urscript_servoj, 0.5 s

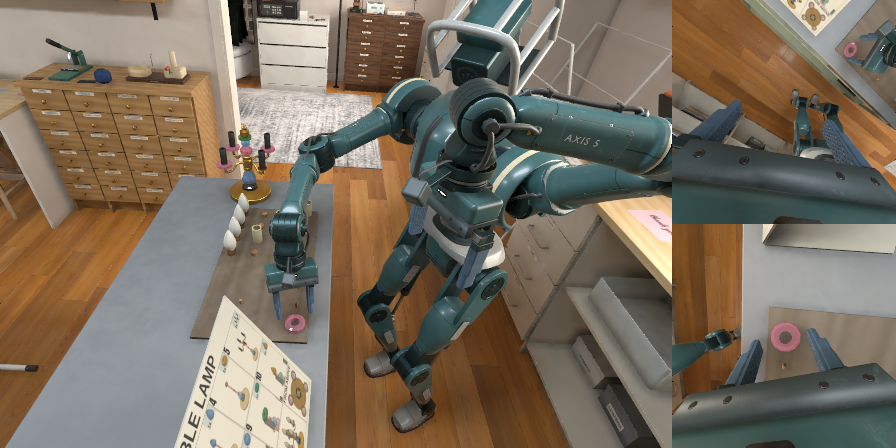R joints 75 -4 -83 58 -101 74 -24, 517 116 64, 3 26 -97, 99 -11 0, 62. L joints -8 129 29 100 131 -97 26, 370 348 402, 0 0 -100, 0 -100 0, 110. Torso joints 444. Base. Camera 688 653 763, -34 -71 -62, -92 40 5
servoj([1.3039, -0.0631, -1.4553, 1.0065, -1.7579, 1.2966, -0.4142]) # right
rq_move(112) # right
servoj([-0.1460, 2.2542, 0.4992, 1.7435, 2.2940, -1.6993, 0.4509]) # left
rq_move(0) # left
set_torso([0.444])
set_base([0.000, 0.000, 0.0000])

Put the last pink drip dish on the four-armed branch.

servoj([1.2678, -0.0745, -1.4747, 0.9703, -1.7736, 1.2565, -0.4357]) # right
